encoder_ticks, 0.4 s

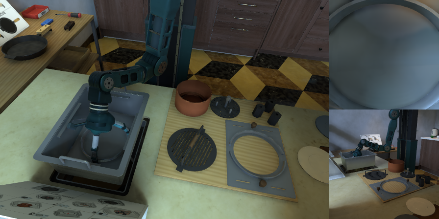R joints 31 5 105 19 -75 151, 428 -166 796, 0 0 -100, -100 2 0, 148, tips 0 -94 147, 82 48 146, -80 46 147. Torso joints 674. Base. Camera 842 95 1465, -68 -7 -73, -15 99 5
2396,2104,3243,2264,1198,3770,148,0,-94,147,82,48,146,-80,46,147,674,0,0,2048

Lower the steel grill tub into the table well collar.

2398,2096,3209,2271,1239,3753,148,1,-61,155,40,20,156,-42,23,156,675,0,0,2048
